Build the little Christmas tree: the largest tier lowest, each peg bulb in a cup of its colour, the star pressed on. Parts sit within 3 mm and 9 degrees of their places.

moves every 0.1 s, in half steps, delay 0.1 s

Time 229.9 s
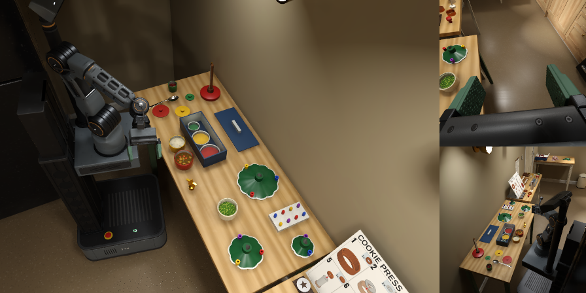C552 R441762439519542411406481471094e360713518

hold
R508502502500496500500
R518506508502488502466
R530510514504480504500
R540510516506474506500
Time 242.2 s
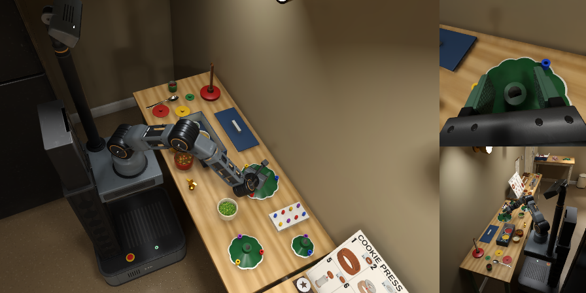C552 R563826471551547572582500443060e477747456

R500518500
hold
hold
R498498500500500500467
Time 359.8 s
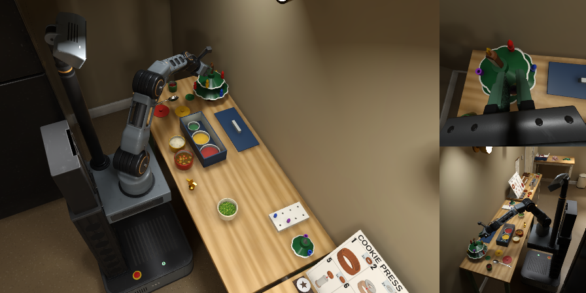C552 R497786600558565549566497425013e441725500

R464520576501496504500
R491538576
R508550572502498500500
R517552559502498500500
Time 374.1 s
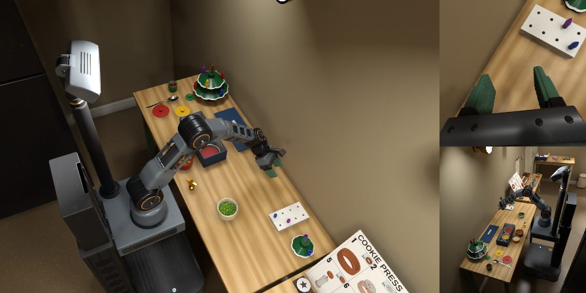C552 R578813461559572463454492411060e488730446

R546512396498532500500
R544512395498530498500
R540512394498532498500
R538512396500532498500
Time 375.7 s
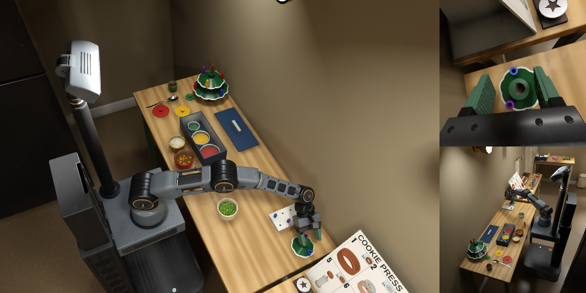C552 R605822387523570432405500468060e514758420

R498508500
R496518499
R494528499
R496532499
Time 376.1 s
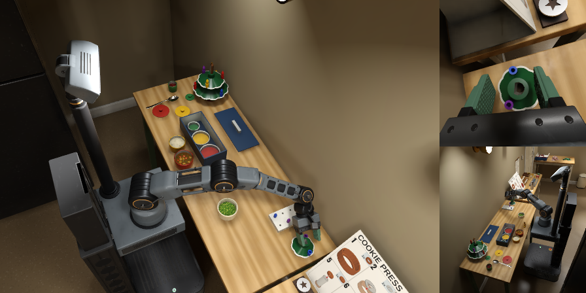C552 R604824387524570432405500468060e514758420

R496530499
R498526500
R498516500
hold
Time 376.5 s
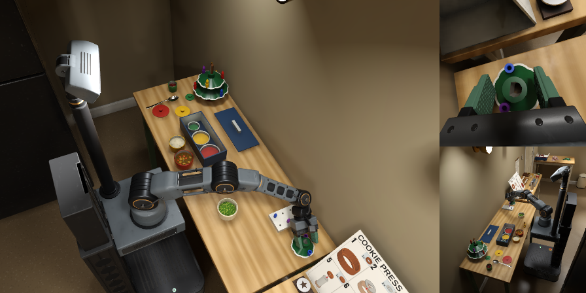C552 R603830387524570432405500467060e515760420

hold
R500500500500500500467
hold
hold
hold
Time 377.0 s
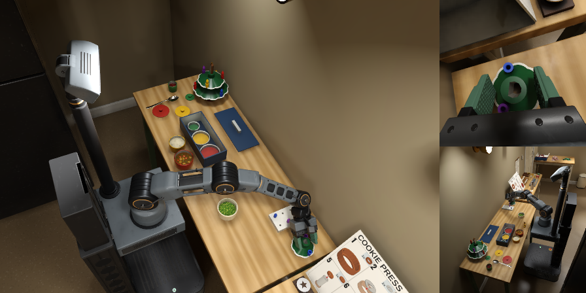C552 R603831387524570432405500467060e515761420

hold
hold
hold
hold
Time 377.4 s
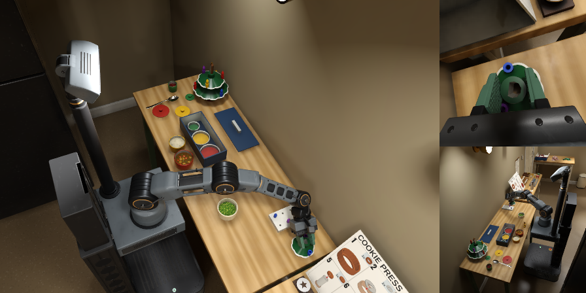C552 R603831387524570432405500467037e515761420

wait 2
R500482502
R498464508498496500500
R496442520498490500500
R491430531497482497500
R487418546497474495500
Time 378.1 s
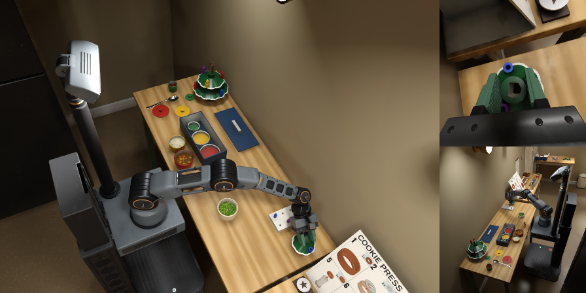C552 R603825388526569432407500464037e513756421

R481414557495470493500
R477410567496466491500
R474412568498464491500
R474410568498464489500
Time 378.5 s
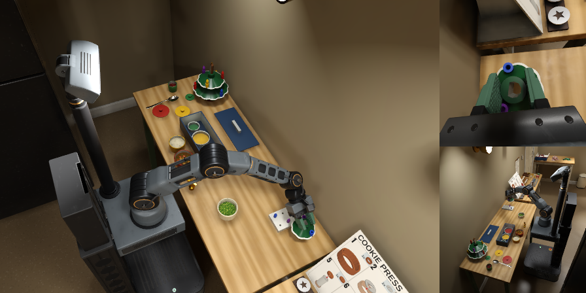C552 R599807400543565437416503446037e502738424

R474412568499464487500
R474414568499464485500
R472416568500464484500
R473418564500466484500
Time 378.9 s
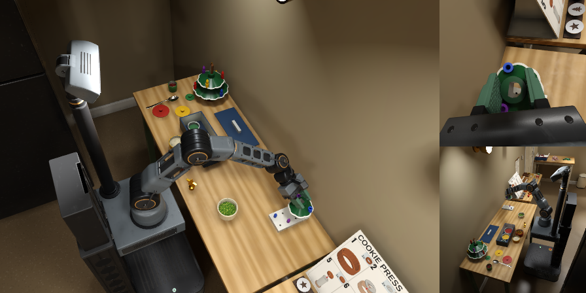C552 R594789414564560451434509425037e486723426

R474422562501468486500
R478434552501472488500
R481448541500478490500
R488470524499486494500
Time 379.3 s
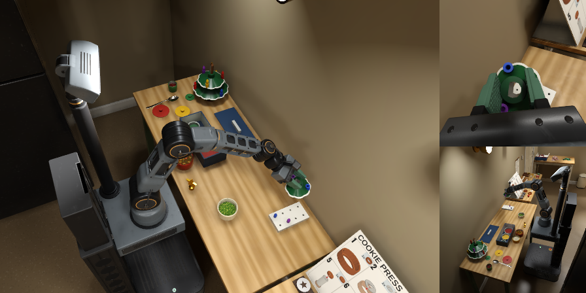C552 R588773427579552467454515413037e473715426

hold
hold
hold
hold
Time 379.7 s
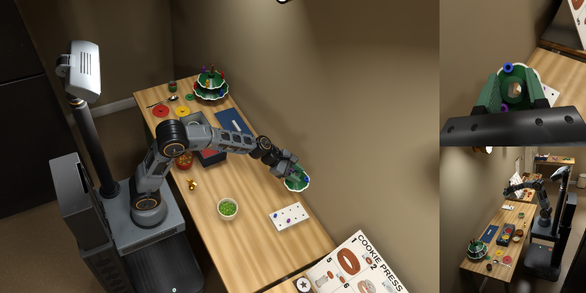C552 R587769430582550472460516410037e469714426

hold
hold
R500500498
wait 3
B499500501
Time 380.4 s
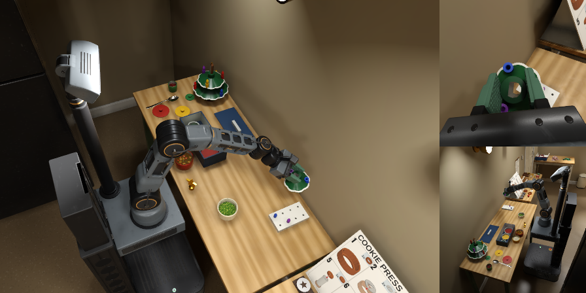C552 R587769429582550472460516410037e469714425

B495500507
B486500519
R498498501 B475499534
B464498548
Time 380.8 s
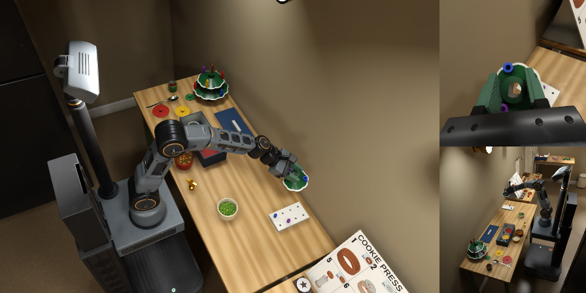C552 R585770432583550474462516409037e467714425

B455498558
R497498501 B448497566
B444496572
B441496578
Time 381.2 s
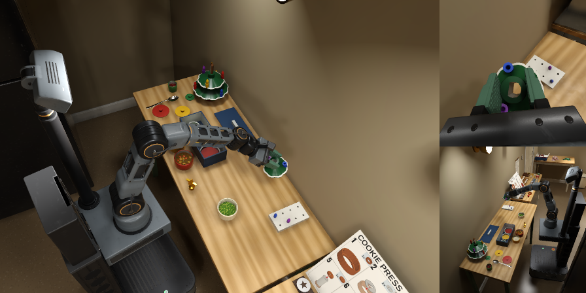C552 R564769448586550487476516404037e449714423

B440496577
B441496575
B444496573
B450497565
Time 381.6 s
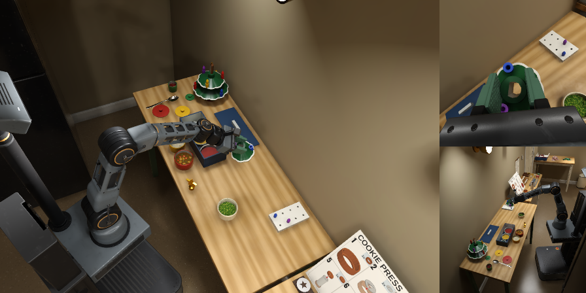C552 R531769465587550507499516401037e425714415

B456497555
B466498543
R503500500 B475499531
B486499517
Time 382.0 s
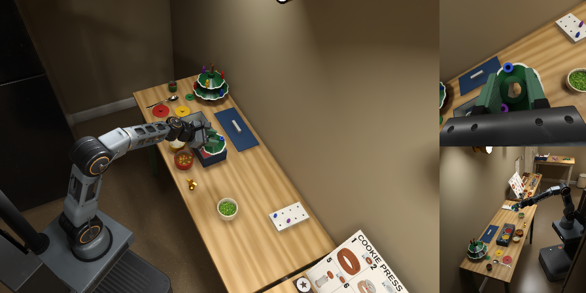C552 R505769472584550522516516403037e409714405

R504500499 B497499508
B508499510
B517500522
B526500538
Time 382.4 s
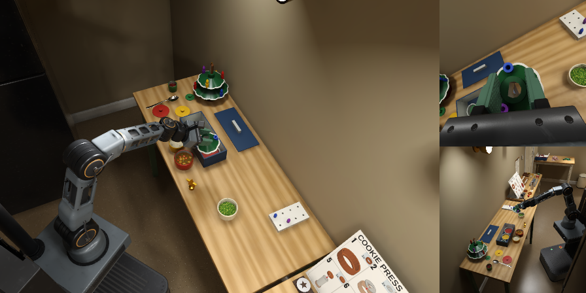C552 R501769474583550524519516403037e406714404

R497500503 B535501551
B543502560
R498500504 B549503569
B555504575
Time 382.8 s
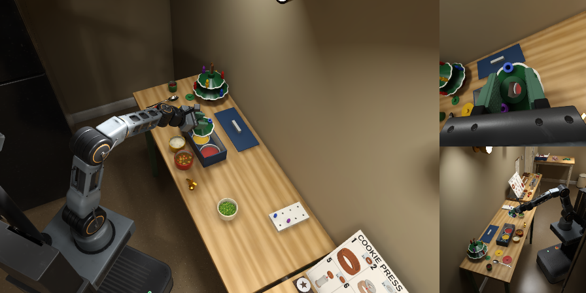C552 R493769500580550534530516406037e408714419

R498500501 B560505580
B562505583
B563505583
B564506584
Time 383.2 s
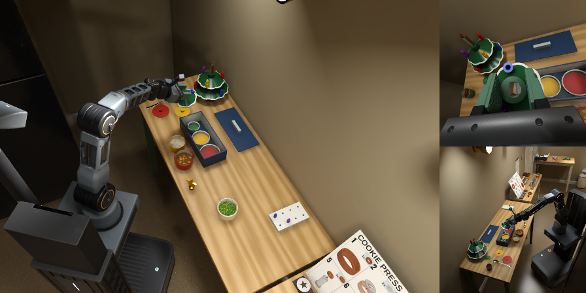C552 R471769544570550551550516415037e406714446

B563506582
B560505576
B556504569
B550504562
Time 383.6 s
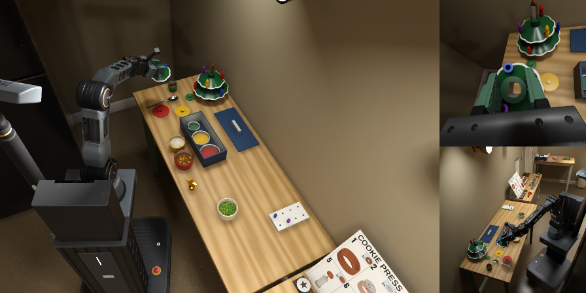C552 R437769584557550566568516429037e397714474

B543503554
B535503543
R502498498 B526502531
B517502520
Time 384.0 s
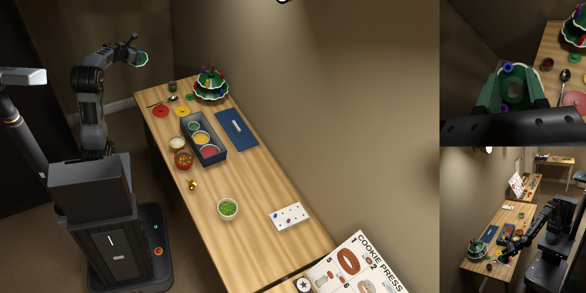C552 R408769608545550574579516441037e387714492

R504498496
R504500500
hold
hold
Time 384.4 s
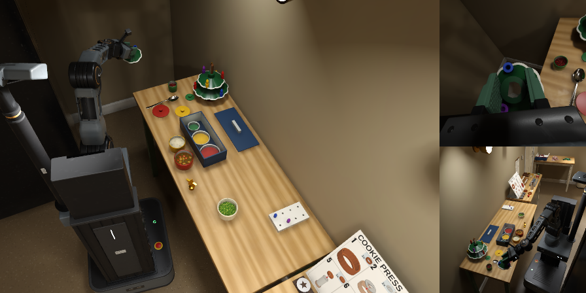C552 R403769612543550575581516444037e385714496

hold
B500500498
B501500493
B502500485
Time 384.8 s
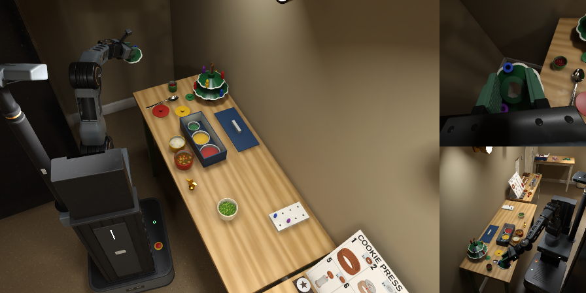C552 R403769612543550576581516444037e385714496

B503500477
R502500500 B503500468
R504500500 B504500461
B506500454
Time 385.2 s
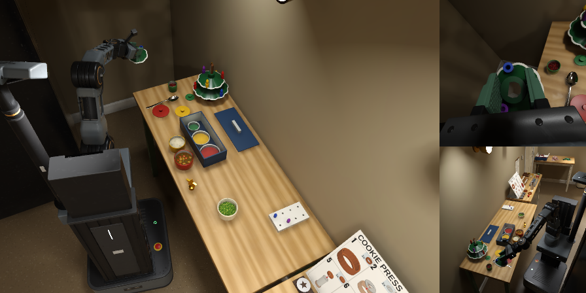C552 R412769612547550573578516439037e387714497

B507500447
R500500500 B507500440
B508500434
B509499429
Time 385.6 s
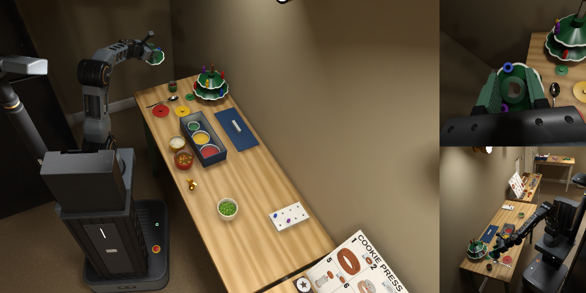C552 R435769610557550565568516429037e393714499

B510499423
R502500499 B510499418
B510499415
B511499412
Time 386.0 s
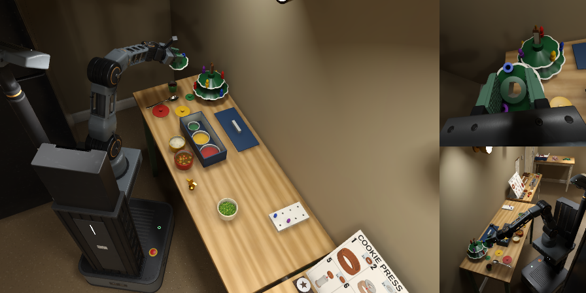C552 R466769601569550552552516416037e403714501

B511499411
B511499410
B511499409
R502498499 B512499410
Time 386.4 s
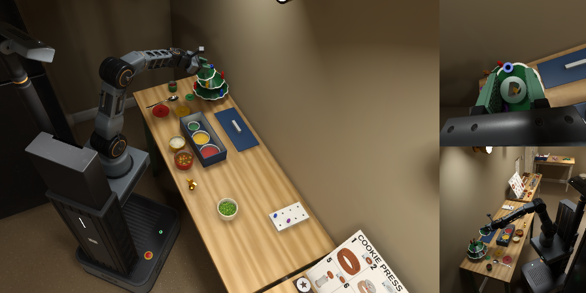C552 R500769582580550534530516406037e414714501

B511499410
B511499412
B510499415
B510499419
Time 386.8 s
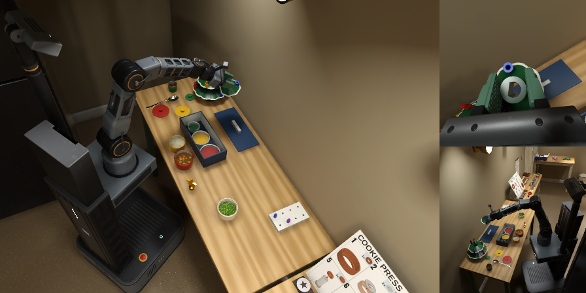C552 R528769554586550513505516401037e425714498

R499500502 B510499424
B509499429
B508499434
B507500440
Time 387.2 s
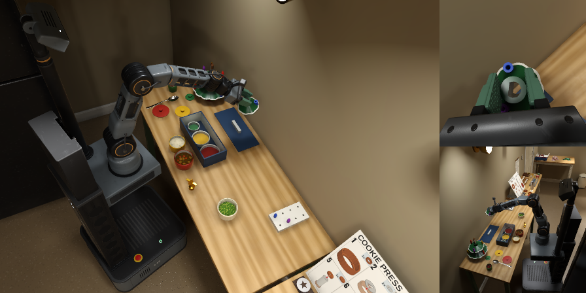C552 R547769526587550493483516403037e433714493

B507500447
R499500502 B506500454
B505500461
B504500469
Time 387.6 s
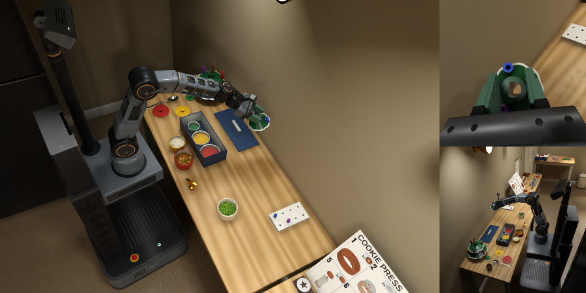C552 R556769503584550480468516407037e439714488

R499498502 B503500477
B502500486
R499498504 B501500493
R500500502
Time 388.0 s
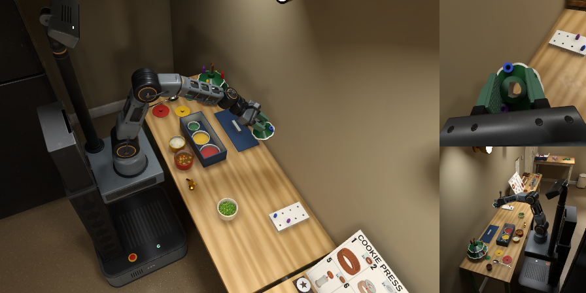C552 R559769492583550474462516409037e441714486

hold
hold
R496498516500492500500 B500500500
R491498531498482500500
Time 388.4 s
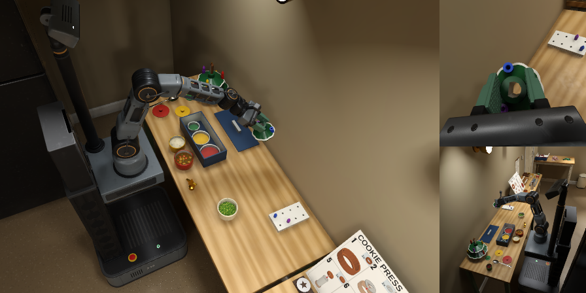C552 R559769492583550474461516409037e441714486

R485498546496472499500
R483500554496468499500
R481498561498464500500
R478498565498462500500
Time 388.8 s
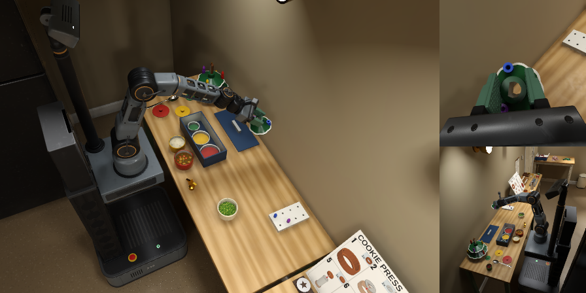C552 R556769501587549489480514403037e438713486

R474498566498462500500
R474500566496464501500
R471500567496462501500
R471500567498462500500
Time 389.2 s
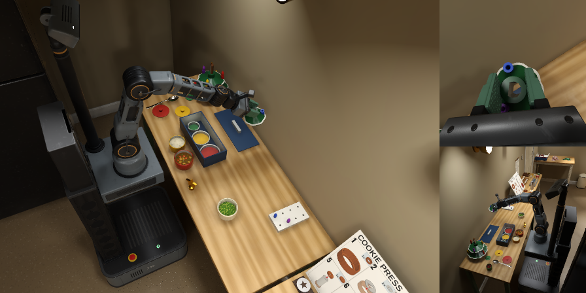C552 R551769515586549511507511401037e434711486

R470500565498462500500
R470498565498462500500
R468498564496462499500
R468500564496462501500
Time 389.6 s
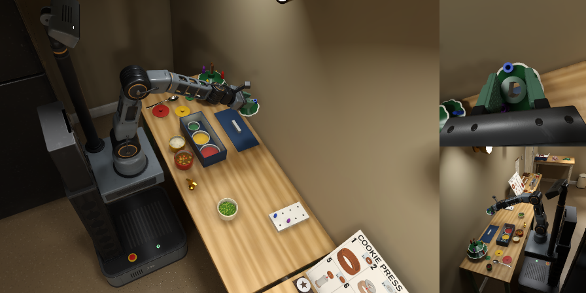C552 R545769529580549534533509406037e432711486

R466500566498462501500
R464500565498462501500
R465498561496462501500
R465498561496462501500
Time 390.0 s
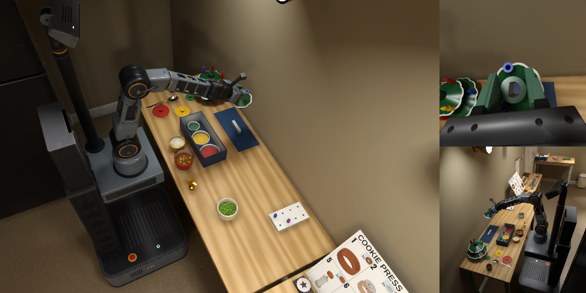C552 R537769543568551552557507418037e431711486

R463500561496462501500
R461500559496462501500
R459498558496462501500
R459500558496464501500
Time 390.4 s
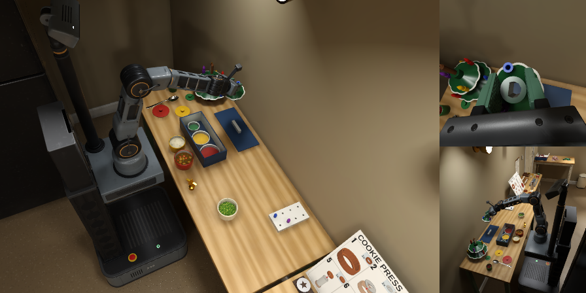C552 R529769555551554567577505437037e432711488

R457500558496464501500
R458500554496462501500
R458498554496462501500
R457500551496462501500
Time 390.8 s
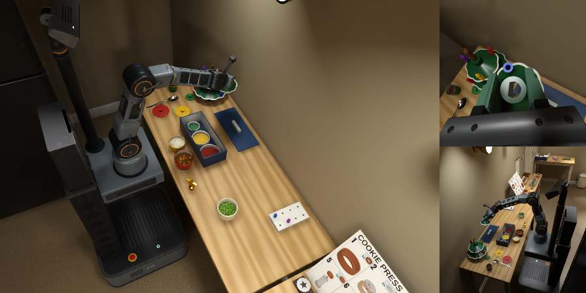C552 R521769567532557576591503459037e435712490

R455500551494462499500
R455500549494462499500
R457498549494464501500
R458500547494464501500
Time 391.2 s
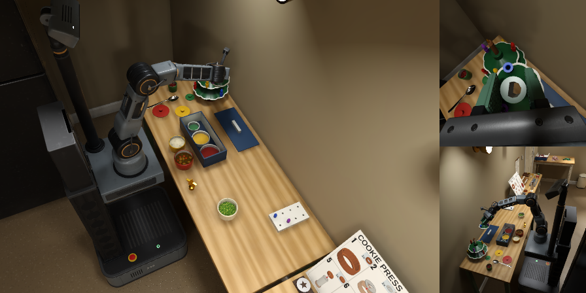C552 R512769577511560579599502485037e438714494

R456500545494462499500
R457500543494462499500
R457500543492464498500
R457500543492464498500
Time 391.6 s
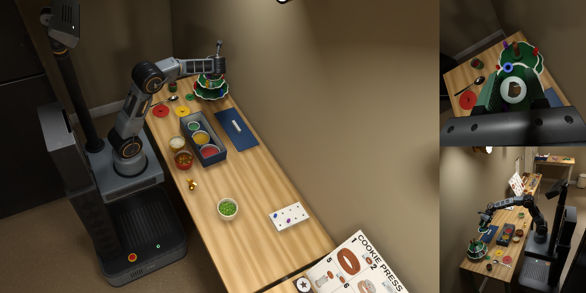C552 R503769587490564576599501512037e441716499

R458500539492464498500
R461500534492468498500
R466500529495472497500
R474500524497478497500
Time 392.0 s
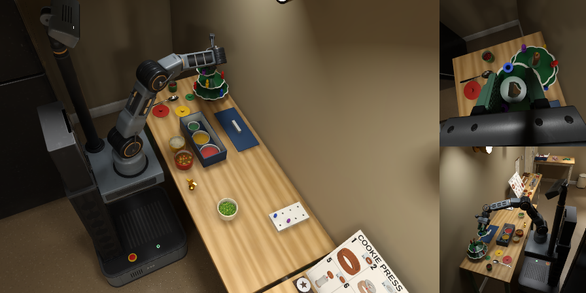C552 R494769595474569568594501535037e444720506

R487500513498488500500
hold
hold
R513498524500500500500
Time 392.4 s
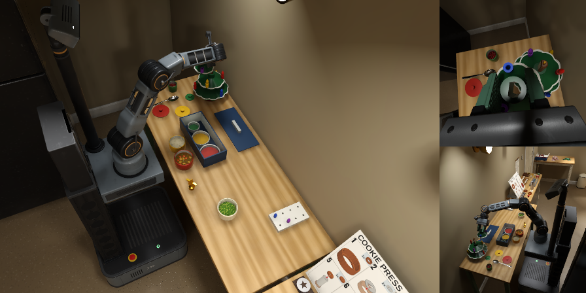C552 R491769597469570565590501543037e445722509

R525498549
R534502566
R534504566
R528512556
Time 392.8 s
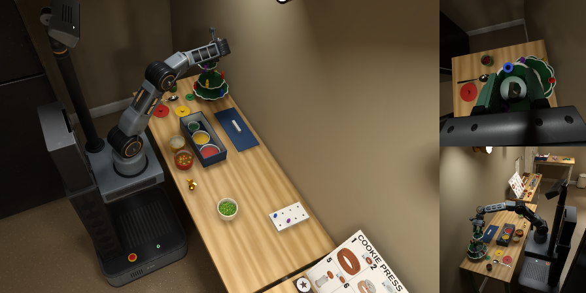C552 R496769607469570564590501543037e450728515

R521522542
R512530526
R505532512
R501530504
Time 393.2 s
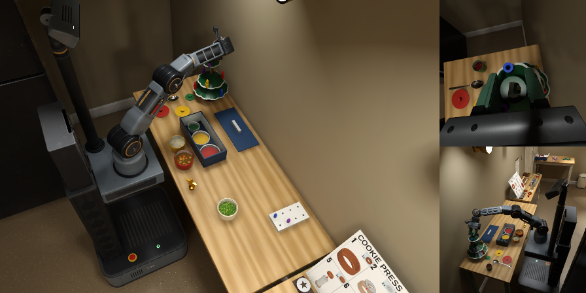C552 R500774615469570565590501543037e456738523

R500524500
R500516500
hold
hold
